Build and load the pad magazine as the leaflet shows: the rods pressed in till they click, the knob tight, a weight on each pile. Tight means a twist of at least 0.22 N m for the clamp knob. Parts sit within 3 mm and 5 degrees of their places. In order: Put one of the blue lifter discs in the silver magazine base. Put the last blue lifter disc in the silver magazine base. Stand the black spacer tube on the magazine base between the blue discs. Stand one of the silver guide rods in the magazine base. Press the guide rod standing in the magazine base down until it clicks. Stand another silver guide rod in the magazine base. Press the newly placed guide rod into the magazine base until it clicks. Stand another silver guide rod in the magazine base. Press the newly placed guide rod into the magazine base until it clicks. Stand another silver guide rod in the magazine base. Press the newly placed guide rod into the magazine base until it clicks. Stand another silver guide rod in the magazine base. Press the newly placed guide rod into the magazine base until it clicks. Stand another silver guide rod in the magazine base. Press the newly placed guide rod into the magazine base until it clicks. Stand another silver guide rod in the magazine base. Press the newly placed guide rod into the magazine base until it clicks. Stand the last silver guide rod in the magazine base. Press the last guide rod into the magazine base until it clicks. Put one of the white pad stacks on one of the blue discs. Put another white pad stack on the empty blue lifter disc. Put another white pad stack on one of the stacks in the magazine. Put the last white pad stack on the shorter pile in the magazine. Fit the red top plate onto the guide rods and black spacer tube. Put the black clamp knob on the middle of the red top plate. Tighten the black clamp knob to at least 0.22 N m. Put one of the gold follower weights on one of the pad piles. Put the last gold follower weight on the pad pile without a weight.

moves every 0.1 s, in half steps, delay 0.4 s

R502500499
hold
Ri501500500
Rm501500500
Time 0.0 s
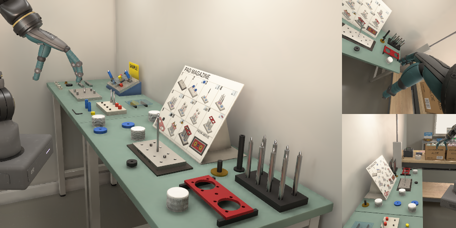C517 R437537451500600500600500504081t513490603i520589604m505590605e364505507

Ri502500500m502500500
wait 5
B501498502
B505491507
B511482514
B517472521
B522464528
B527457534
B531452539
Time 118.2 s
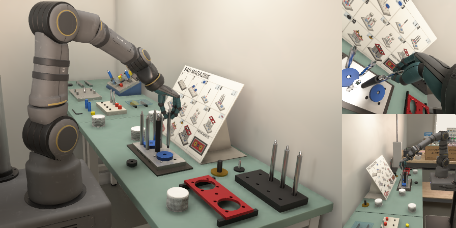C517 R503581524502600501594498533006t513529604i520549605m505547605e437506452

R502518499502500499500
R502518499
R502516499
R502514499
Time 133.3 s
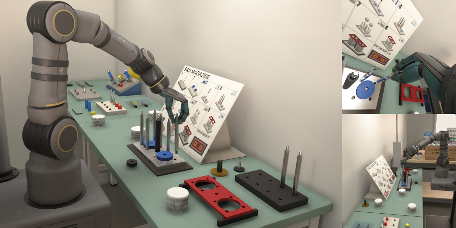C517 R509581512503600501600497508006t513530605i520548606m505549606e437505450

R502518499
R502516499
R500516500
R500516500
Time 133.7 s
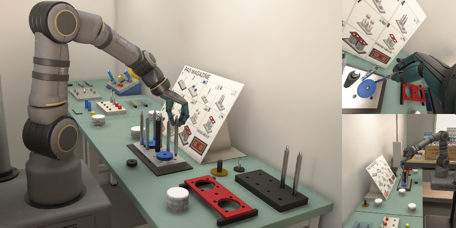C517 R509583512500600500600500508006t513530605i520548606m505549606e438505451

R500518500
R502514499
hold
hold
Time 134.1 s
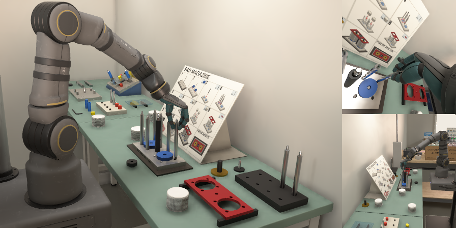C517 R509586512500600500600500508006t513530605i520548606m505549606e438506452

hold
hold
Rt500503499i500498499m500498499
Rt501500500i500499500m500499500
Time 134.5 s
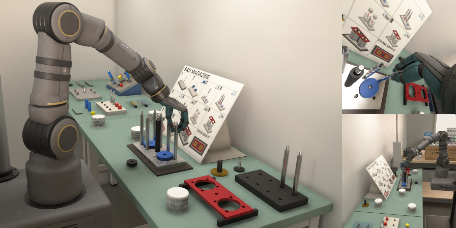C517 R509588512500600500600499508006t513530605i520548606m505549606e439506453

Rt500499500i500501500m500501500
Rt500499500i500502500m500502500
R502490499t500498500i500503500m500503500
R502480499501498502500t500497500i500503500m500503500
R502472499t500495500i499506500m500506500
R501472497m500504500
R502478499498500501500t500498499
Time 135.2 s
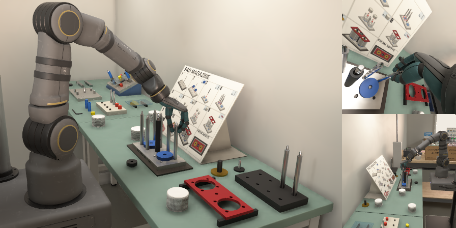C517 R509588512500600500600500508009t513528605i521549606m505550606e439506453

hold
R500496500
hold
hold
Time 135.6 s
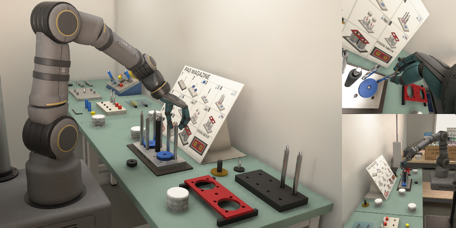C517 R509585512500600501600500509018t513524605i520554606m505555606e438506451

R502500499
Rt500505500i500494499m500494499
hold
Ri500494500m500494500
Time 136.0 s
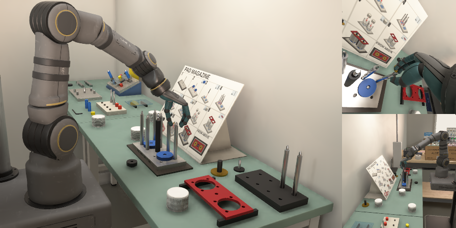C517 R509583512500600500600500509019t513524604i520556606m505555606e438505451

Rt500504500i500496500m500495500
Rt500504500i500496500m500495500
Rt499504500i500495500m500495500
Rt499504500i500495500m500495500
Rt499500500i500495500m500500499
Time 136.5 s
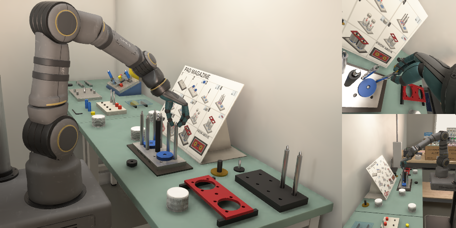C517 R509583512500600500600500509010t513528604i520550605m505550605e438505451

Rt500504499i500499499m500498499
Rt501508497i499498499m500497498
Rt501511496i499498498m500496498
Rt501508497i499498499
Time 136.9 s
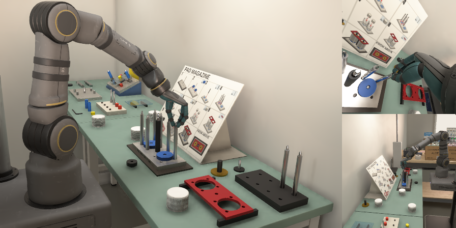C517 R509583512500600500600500509003t513530605i520546606m505545606e438505451

R502502499t501508498i499496499m500495498
R502508499
R502514499i499495498
R502520499t500509497m499495498
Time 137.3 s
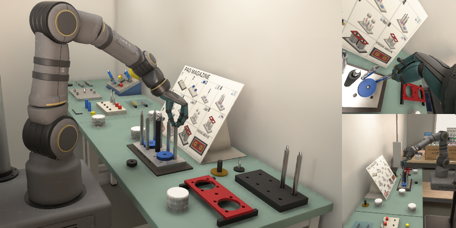C517 R509583512500600500600500509001t513532604i520545605m505545605e438505451

R502524499t500511496
R502526499
R500526500m500495498
hold
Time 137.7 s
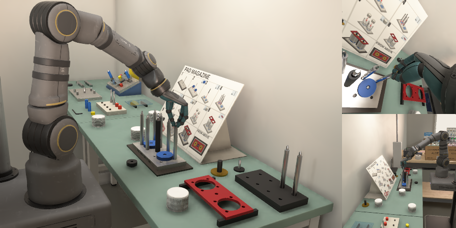C517 R509583512500600500600500509000t514531605i520545605m506545605e438505451

R500520500i499496499
R500508500
R500500500
R500494500
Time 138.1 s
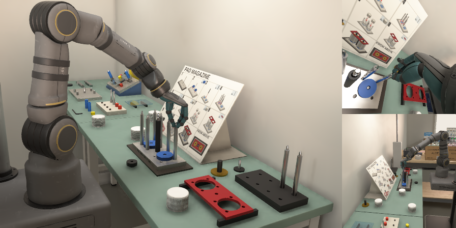C517 R509584512501600501600499508000t513532604i520544605m505544605e438505452

R500490500
hold
Ri498494498
Rm499494496
Ri498493497
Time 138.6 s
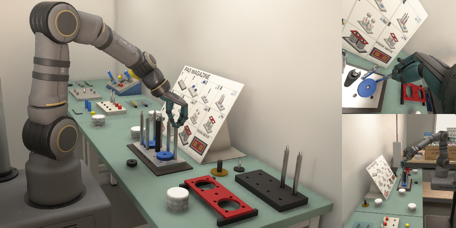C517 R509584512500600500600500508000t513532604i520545605m505544606e438506451

hold
Rt501508498i499496498m500498499
Rt501502500i500499500m500502502
R504498498500502500500t501499500i500502501m500505503
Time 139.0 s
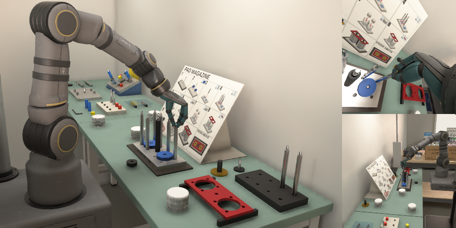C517 R509583512500600499600501509000t513533604i520545606m505544605e438506451

Rt501498500i500503501m500506503
R504496498500500500500t501497500i500503500m500506502
R502480499t501497500i500503500m500505501
R505462497t501494500i500507500m500508500
R528454485t500490500i500510500m500512500
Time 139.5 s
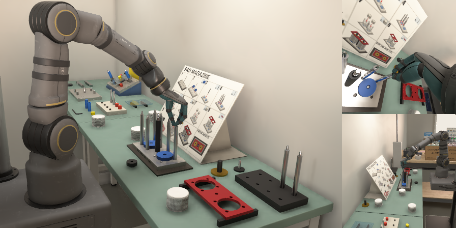C517 R509583512500600500600500508000t512533605i520545606m505540604e438505451

R557458467t500492500m501510500
R589470450t499495500
R606484440
R615492435
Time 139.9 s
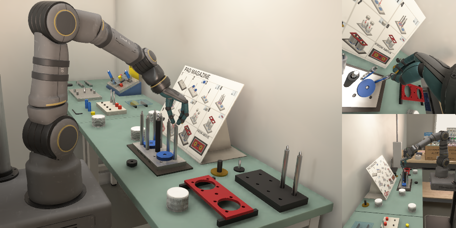C517 R509580512500600500600500508007t513529604i520549606m505548605e437505450

R619496434
R620496433
R619496431
R619496431
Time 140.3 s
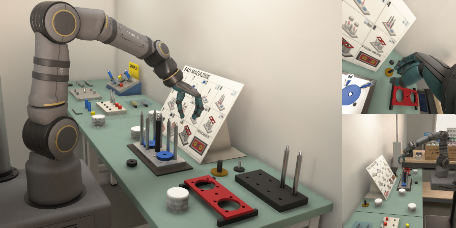C517 R521574506499600500600501508023t513521605i520557606m505557605e439506451

R619496431
R620496433
R620496433
R619496434
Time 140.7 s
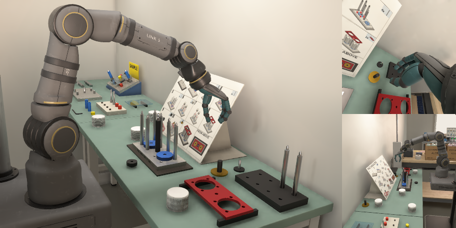C517 R540574495499600499600501508024t512521605i520558606m506557605e446507456

R618498432
R616500433
R609504437
R583518453
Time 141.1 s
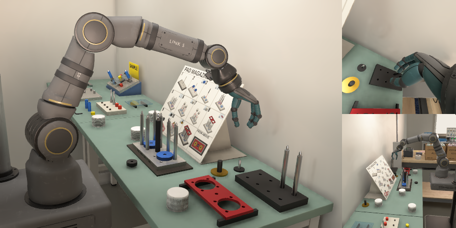C517 R559573484499600499600501508024t512521605i520558606m506557605e459512460

R554532469501502497500
R526530486
hold
hold
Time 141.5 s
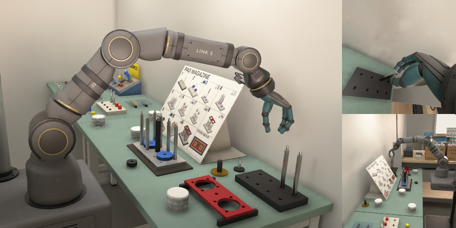C517 R578573473499600499600501509024t512521605i520558606m506557605e475522459

hold
hold
hold
hold
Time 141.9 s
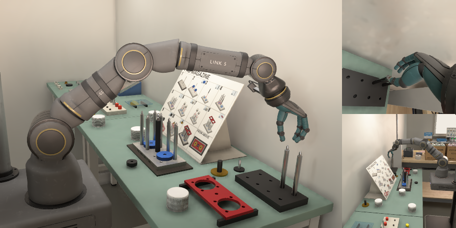C517 R585577469500600500600500508024t512521605i520558606m506557605e481528457

hold
R498498501
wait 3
R497514499
R497528499500498500500
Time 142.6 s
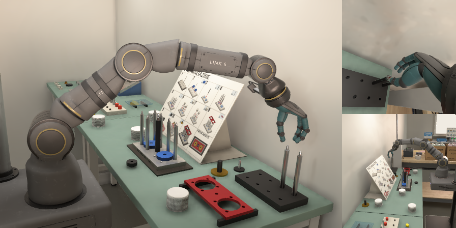C517 R585577469500600500600500508024t512521605i520558606m506557605e481528457

R497544499
R500548500
R500550500
R500544500
R500530500
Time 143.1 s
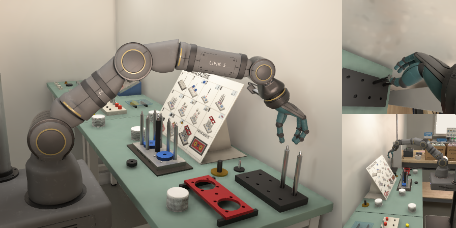C517 R585579469500600500600500508024t512521605i520558606m506557605e481528458

hold
hold
hold
R500500500
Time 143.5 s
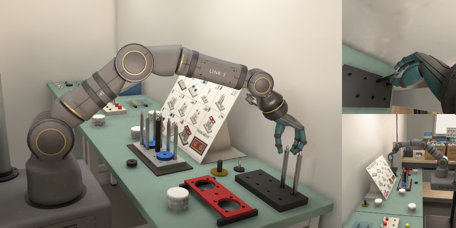C517 R585587469500600500600500509024t512521605i520558606m506557605e482528458

hold
Rt500506500i500493500m500494500
hold
Ri500493500m500494500
Rt500505500i500493500m500494500
Rt500505500i500493500m500494500
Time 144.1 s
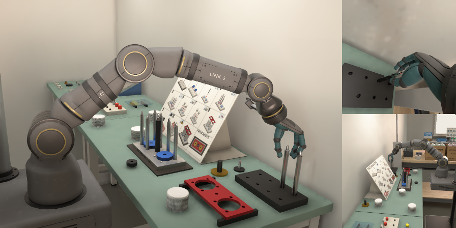C517 R585589469500600500600500509024t512521605i520557606m506557606e482529458

Ri500493500m500494500
Rt500501499i499497499m500498499
Rt501506498i499496498m500498498
Rt501508498i499496498m499498498
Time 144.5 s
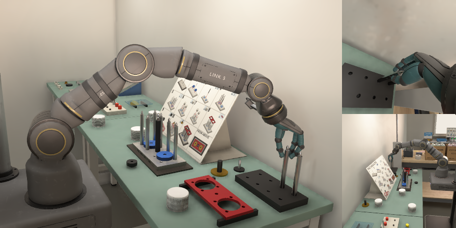C517 R585589469500600500600500509009t513527605i520549606m506550606e482529458

Ri500498499
Rt501506499i500500499
Rt501506498i500500499
Ri499500499
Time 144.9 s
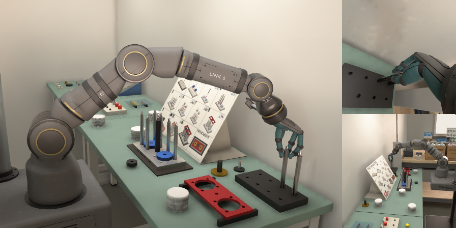C517 R585589469500600500600500509007t512527605i520544606m506547605e482529458

Ri499500499
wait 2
R500486500
R499472498
R497452499
R488442502500502500500
R455450513500506500500
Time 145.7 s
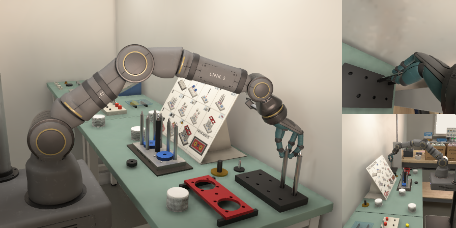C517 R585589469500600500600500509006t512527605i519544606m505547605e482529458

R415464523500508500500i500499499
R380482531500508500500t502507499i500499499
R367490536500508500500t502508498i500499499
R363494537500510500500i500499499
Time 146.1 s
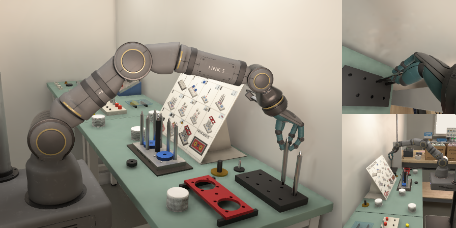C517 R584582469500600500600500508006t512527605i519544606m505547605e481527458

R364494539500510500500i500499499
R364494544500510500500
R366496547500510500500
R370496554501510502500
